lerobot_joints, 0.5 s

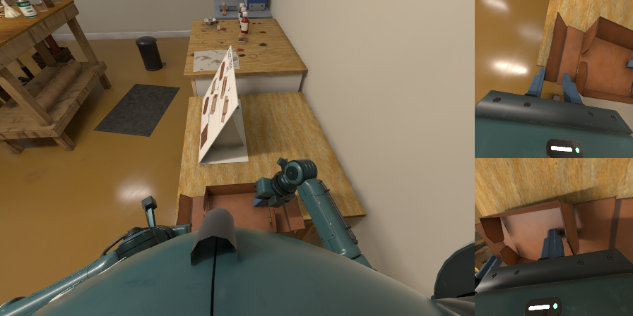R joints 5 7 -14 100 32 -90 18, 399 -95 15, 9 44 -89, 2 -90 -44, 0. L joints 6 42 -57 131 2 -79 69, 315 135 52, 49 -9 -87, 1 -99 10, 34. Torso joints 462. Base. Head -5 50. Camera 103 -6 606, 64 -5 -77, -8 -100 0
{"right_j1.pos": 4.9, "right_j2.pos": 7.0, "right_j3.pos": -13.9, "right_j4.pos": 100.0, "right_j5.pos": 32.0, "right_j6.pos": -90.4, "right_j7.pos": 18.3, "right_grip.pos": 0, "left_j1.pos": 5.7, "left_j2.pos": 41.8, "left_j3.pos": -56.9, "left_j4.pos": 131.0, "left_j5.pos": 1.9, "left_j6.pos": -79.5, "left_j7.pos": 69.0, "left_grip.pos": 31, "t1.pos": 462.4, "forward.pos": 0.0, "left.pos": 0.0, "turn_left.pos": 0.0, "pan.pos": -4.7, "tilt.pos": 50.4}

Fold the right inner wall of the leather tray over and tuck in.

{"right_j1.pos": 4.7, "right_j2.pos": 6.9, "right_j3.pos": -14.3, "right_j4.pos": 98.4, "right_j5.pos": 30.9, "right_j6.pos": -88.9, "right_j7.pos": 17.9, "right_grip.pos": 0, "left_j1.pos": 10.6, "left_j2.pos": 45.3, "left_j3.pos": -55.0, "left_j4.pos": 120.7, "left_j5.pos": 7.0, "left_j6.pos": -75.2, "left_j7.pos": 62.8, "left_grip.pos": 27, "t1.pos": 461.3, "forward.pos": -0.2, "left.pos": 0.1, "turn_left.pos": 0.0, "pan.pos": -4.7, "tilt.pos": 50.3}
